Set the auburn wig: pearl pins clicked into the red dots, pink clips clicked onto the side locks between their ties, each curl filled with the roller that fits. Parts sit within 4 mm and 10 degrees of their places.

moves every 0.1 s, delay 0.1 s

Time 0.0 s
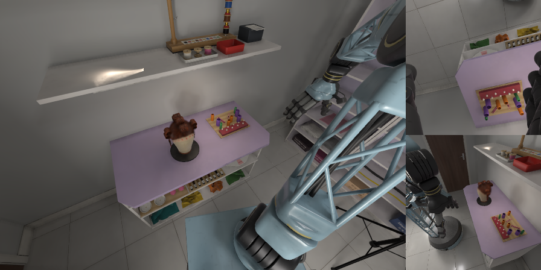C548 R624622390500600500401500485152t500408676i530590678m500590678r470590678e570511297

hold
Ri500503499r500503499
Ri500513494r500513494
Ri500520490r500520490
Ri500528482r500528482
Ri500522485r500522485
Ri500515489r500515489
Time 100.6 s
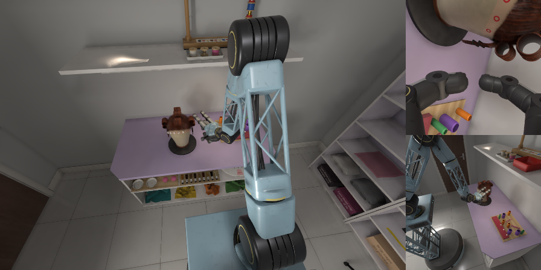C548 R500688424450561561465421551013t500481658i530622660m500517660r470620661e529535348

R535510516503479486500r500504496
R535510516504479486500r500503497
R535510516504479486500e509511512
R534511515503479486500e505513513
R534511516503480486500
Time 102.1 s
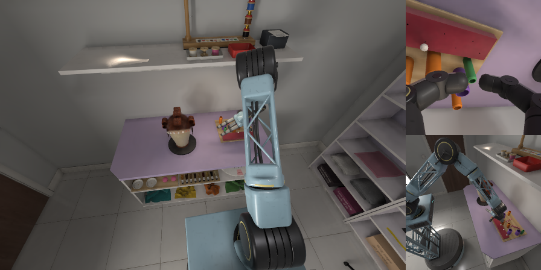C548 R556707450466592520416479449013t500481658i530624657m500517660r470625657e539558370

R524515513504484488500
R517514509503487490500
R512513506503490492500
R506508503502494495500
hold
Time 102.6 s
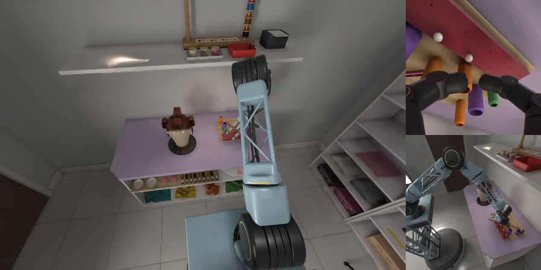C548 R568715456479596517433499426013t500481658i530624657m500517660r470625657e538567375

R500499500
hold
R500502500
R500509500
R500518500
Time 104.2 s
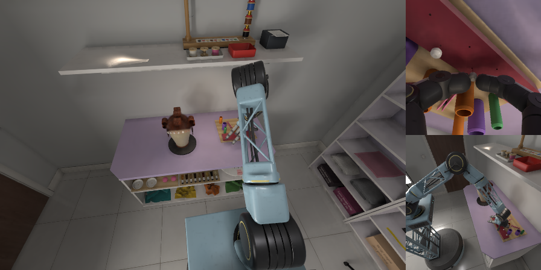C548 R569724456481597517434500425004t500485658i530624657m500513660r470625657e539572378

Rt500500499m500497498
Rt500502498i500497503m500494496r500496504
Rt500504496i500493506m500491493r500493506
R500495500t500505496i500493506m500491494r500493506
R500487500t500507496i500492506m500490494r500492506
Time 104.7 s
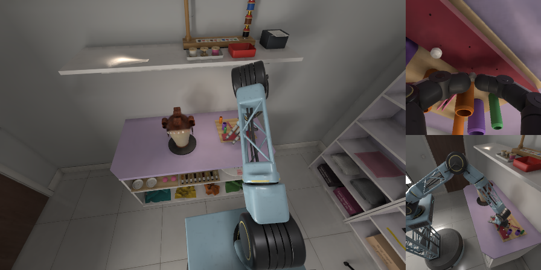C548 R569724456481597517434500425004t500484658i530621661m500511660r470621661e539572378

R500481500i500492506r500492506
R499479500501500501500i500492506r500492506
R497478498502499503500i500492505r500492505e508481489
R494475495505498505500i500492505r500492505
R488471490508497507500i500493504r500492505
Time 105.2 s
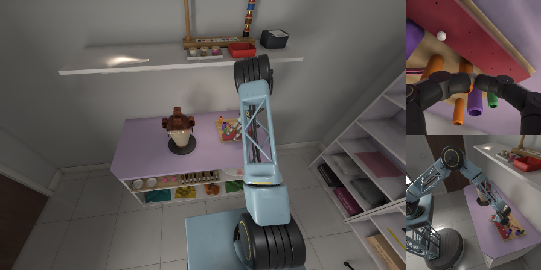C548 R568713456478596520435501424004t500484658i530609669m500511660r470609669e540565374

R479468484511497509500i500492504r500492505
R471466479513496511500r500493504
R465464475515495513500i500494503m500490495
R460465472516495514500i500494503
R457468470516494514500
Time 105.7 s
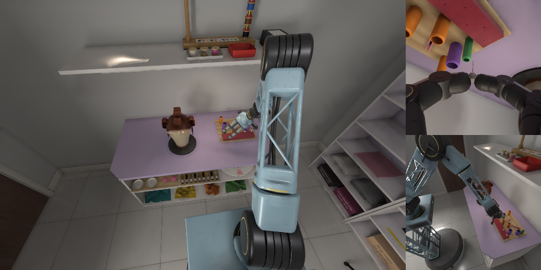C548 R553695446460583539439507421004t500485658i530599674m500511660r470599675e553545359

R454472469516494515500r500498501
R453476469516494515500
R452480468516494515500
R451484467516494515500
R450488467516494515500
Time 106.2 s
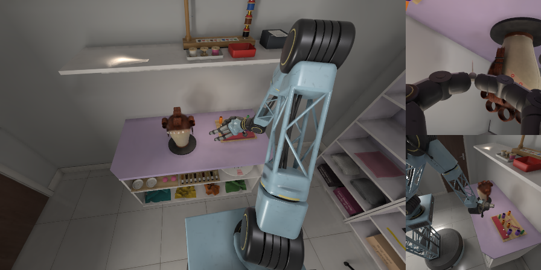C548 R527681429437556554444517419004t500485658i530595676m500512661r470598675e562536348

R449492468517494515500
R447496470517495515500
R445500471516495515500
R446504477515494514500
R451507485514495513500
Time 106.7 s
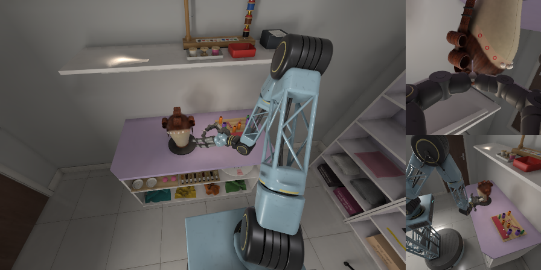C548 R498677413422521559446527420004t500485658i530595676m500512661r470598676e563546358

R459508494512496511500
R468508502510497509500
R479506504506497506500
hold
R499501500501500501500
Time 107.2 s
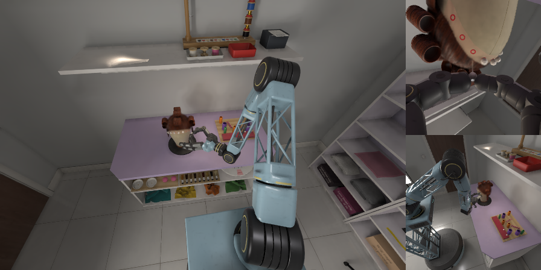C548 R481680411417499556447533422004t500485658i530595676m500512661r470598676e560567374

hold
R500500501500500500500
hold
hold
R499501501500499500500
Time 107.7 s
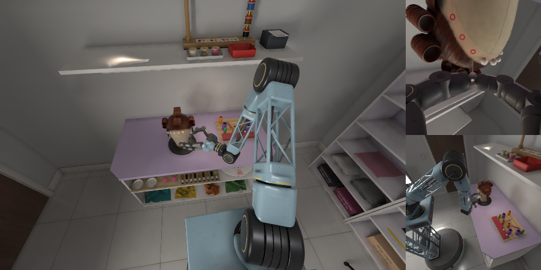C548 R481680412417498556446533422004t500485658i530595676m500512661r470598676e560568375

R498502503
R498502503500498501500
R498502503
R498502503500498501500
R497502503
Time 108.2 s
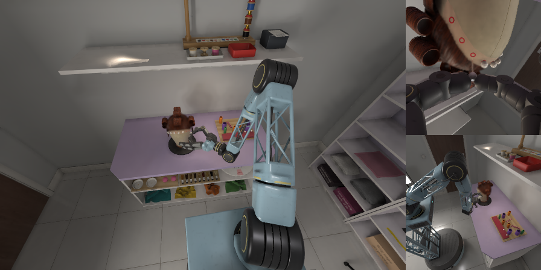C548 R480681413416497554448533421004t500485658i530595676m500512661r470598676e560569375

R497502503
R496501503
R497501502
R498501501
R499500501
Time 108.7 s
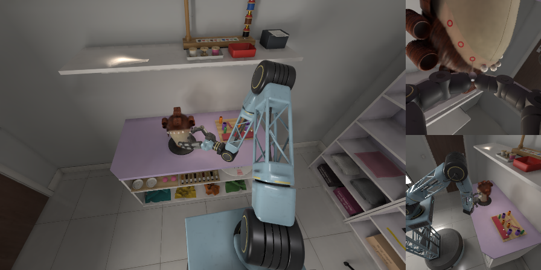C548 R478682415416497553449532421004t500485658i530595676m500512661r470598676e559570376

R499500501
R499500501
R499500501
R499500501
R498501501
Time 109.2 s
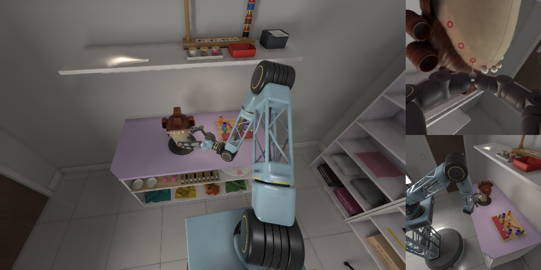C548 R478682415416497553449532421004t500485658i530595676m500512661r470598676e558571376

R497501502
R497501502
hold
hold
hold
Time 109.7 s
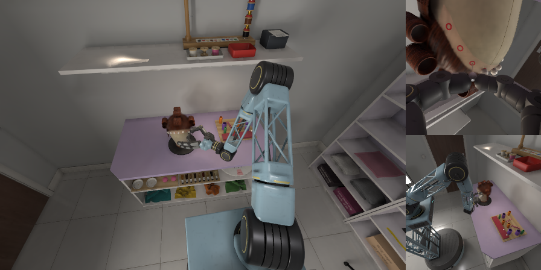C548 R476683416416497553449532421004t500485658i530595676m500512661r470598676e558571377

R499500501
R497500502
R496501503
R495501504
R495501505
R495501504
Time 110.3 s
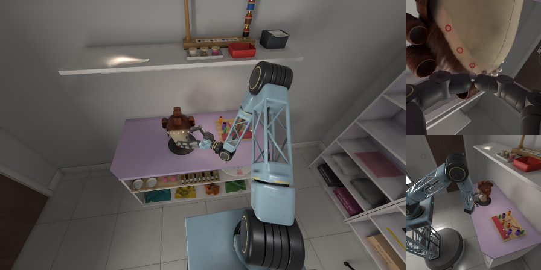C548 R475683417415497553449532421004t500485658i530595676m500512661r470598676e557572377

R495501504
R494502505
R493502505
R493501505
R494501505
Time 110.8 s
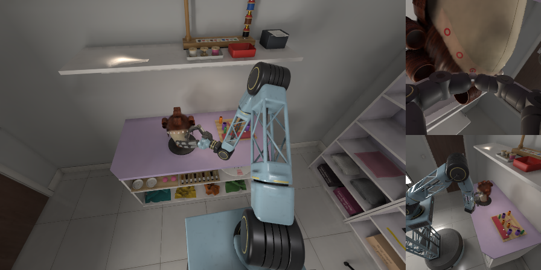C548 R473684419415497553449532421004t500485658i530595676m500512661r470598676e556573378

R493502505
R494502504
hold
R495501504
R499500501
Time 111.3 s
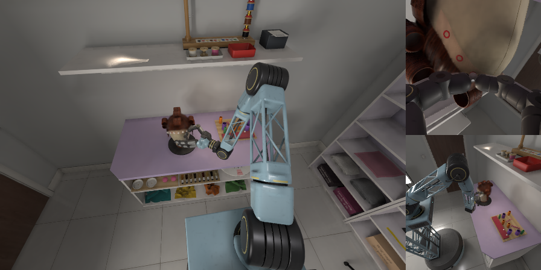C548 R472684420416497554449532421004t500485657i530595676m500512660r470598676e555573378

hold
hold
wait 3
R499500500t500503499m500494497
R501499499500499499500t500499500m500499500
R510497495500498497500m500501500
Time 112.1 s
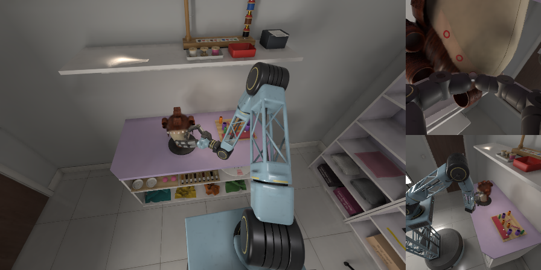C548 R472684420416497553449532421004t500485658i530595676m500512660r470598676e555573378

R522494492501496493500
R536492496501493488500t500497500i500507497m500504500r500506497
R544492503501490484500t500496500i500517491m500505500r500515491
R551493511501489481500t500497500i500522486r500521487
R554495516501488478500i500519487r500519487
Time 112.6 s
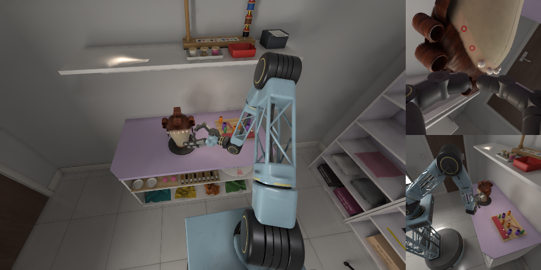C548 R486681418411511545463541417009t500483658i530602673m500515660r470603673e558560370

R554497520502487478500r500513490
R554500523502487478500i500509493r500507494
R553503524501488477500r500504496
R552504524501488477500i500504497r500504496
R551507524501488478500
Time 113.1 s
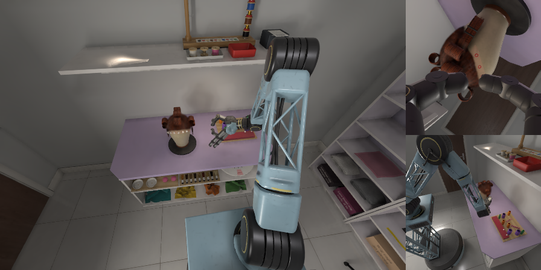C548 R515681428414545525502551414013t500481657i530623659m500517660r470621660e557547360

R551510525501488478500r500503497
R550513525502488477500
R548515524502488477500i500502498
R547517523502488478500r500503497
R547520523502488478500
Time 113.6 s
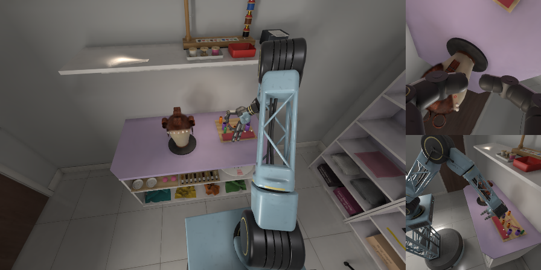C548 R543687440435576509541544420013t500481657i530623659m500517660r470620661e553550363

R546523522502488477500r500503497
R544525522501488477500r500503497
R543528521502489477500r500506495
R541530520502489478500
R535530517502489480500
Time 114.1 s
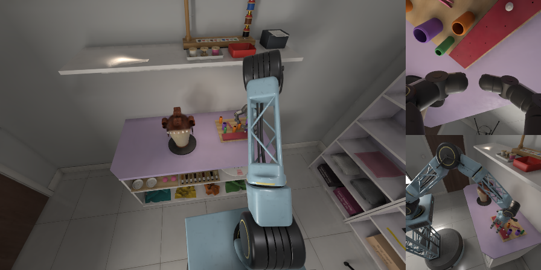C548 R569700452469595500572523434013t500481657i530623659m500517660r470618663e545562372

R528530514502490482500
R519528509501493485500
R511523505501495488500
R504515503501497493500
hold
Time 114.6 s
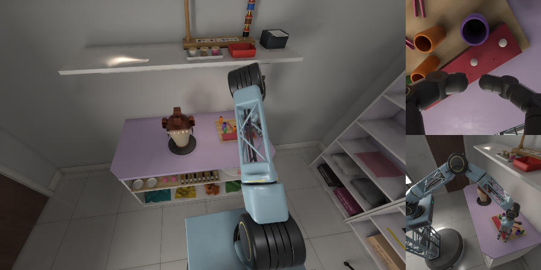C548 R583715458497600499585502447013t500481657i530623659m500517660r470624657e537576380

hold
hold
hold
hold
R500510499
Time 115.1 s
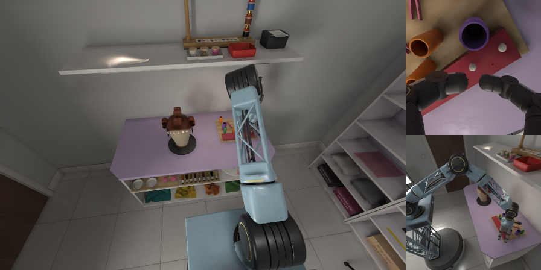C548 R583716458500600500585500448013t500481657i530623659m500517660r470624657e535576380

R500519500
R500520500
R501514500
R501507500
hold
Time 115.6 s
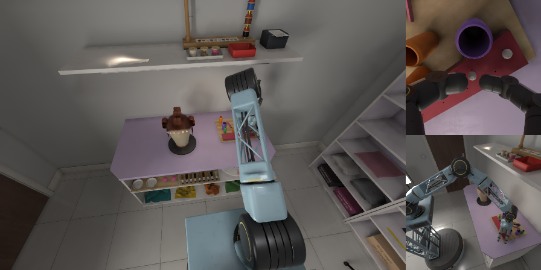C548 R583723458500600500585500448013t500481657i530623659m500517660r470624657e536581382

R500500500
hold
Rt500501501i500502498m500498500
Rt500505501m500495500
Rt500505500
Rt500505500m500494500
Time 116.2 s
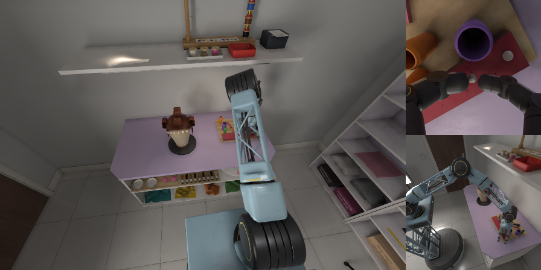C548 R583724458500600500585500448009t500483658i530622659m500515661r470624657e536582383

Rt500504500m500494500
Rt500499500m500498500
Rt500501498i500502498m500496497
Rt500503497i500498501m500493495r500496503
R500499500t500506496i500494505m500491494r500492507
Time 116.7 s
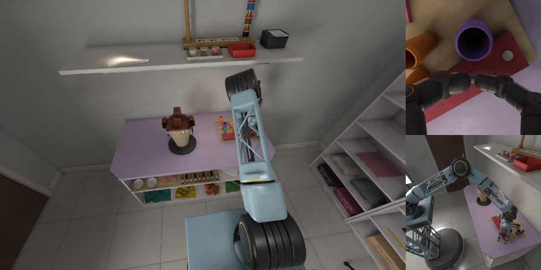C548 R583724458500600500585500448004t500484658i530621660m500512661r470624657e536582382

R500491500i500492506r500492507
R500483500t500507496i500494505m500490494r500492506
R500479500i500495503r500492506
R499479499501502502500i500498501r500492505
R494477496502505506500i500498501r500492505
